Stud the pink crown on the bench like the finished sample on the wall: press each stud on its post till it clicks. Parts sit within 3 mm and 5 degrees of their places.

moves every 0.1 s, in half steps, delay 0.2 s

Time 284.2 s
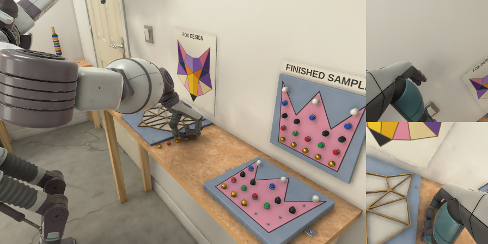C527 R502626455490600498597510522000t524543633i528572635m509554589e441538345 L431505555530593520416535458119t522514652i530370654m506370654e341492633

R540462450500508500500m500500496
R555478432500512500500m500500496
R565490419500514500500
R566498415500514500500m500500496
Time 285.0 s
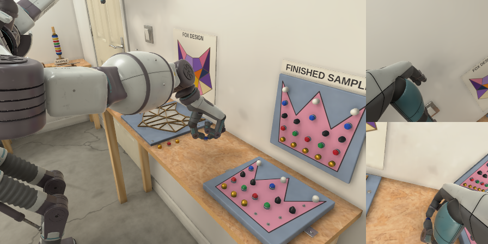C527 R522617429490600500599510508000t524543633i527572636m509555579e431537337 L431505555530593520416536458119t522514652i530370654m506370654e341492633

R566500415500514500500t501510495i502490495
R566500415498514498500t501511494i502489494
R566500417498514498500
R564500417500514498500
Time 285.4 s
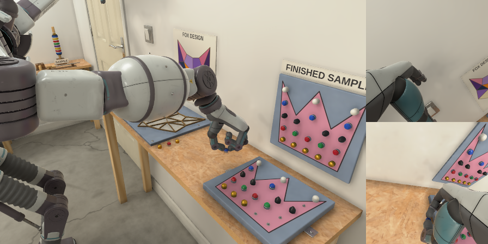C527 R537617410490599501599510497000t524543633i527572636m509556579e430538336 L431505555530593520416536458119t522514652i530370654m506370654e340492633

R566500417500514498500e514494509
R566500415498514498500e521490513
R566498415498514498500
R566500417498514498500
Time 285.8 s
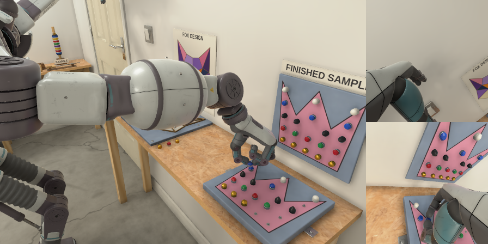C527 R552617391490599502599510487000t524543633i527572636m509556579e433537339 L431504555530593520416536458119t522514652i530370654m506370654e340491633

R565500419498512498500
R559502423500512498500
R551504436500512498500
R542510450498508498500e525496525
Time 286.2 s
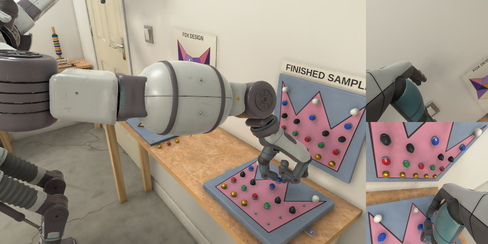C527 R566617373490599503597510477000t524543633i527572636m509556579e439537344 L431505555530593520416536458119t522514652i530370654m506370654e341492633

R527518469498506498500
R515518483
R506514492t501510496i502491495
Rt500506498i501494497
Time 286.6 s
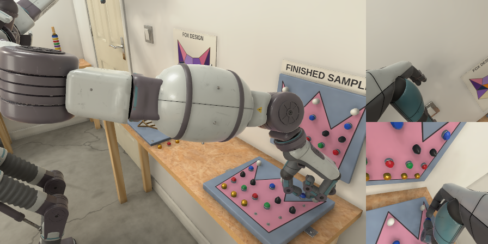C527 R573619363491600503595510471000t524543633i527572636m509556579e443537348 L431505555530593520416536458119t522514652i530370654m506370654e341491633

Rt500505498i501495497
hold
hold
R500504500
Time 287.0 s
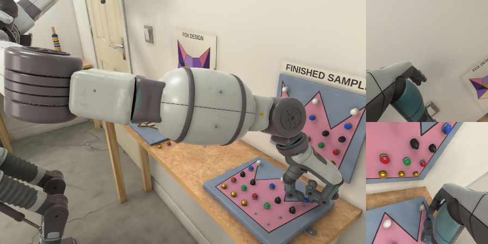C527 R574620363491600503595509471000t524543634i527572636m509556579e443537348 L431505555530593520416536458119t522514652i530370654m506370654e341491633

R500508500
R500512500
R500514500
R500510500
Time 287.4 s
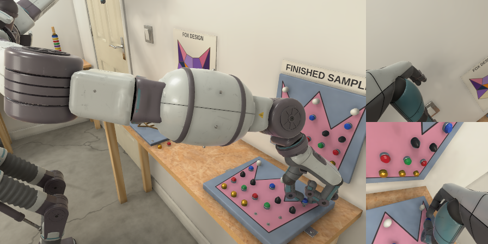C527 R574621363491600503595509471000t524543634i527572636m509556579e444538348 L431505555530593520416536458119t522514652i530370654m506370654e341491633

Rt501506497
hold
Rt501505498
Rt501504498i501496498
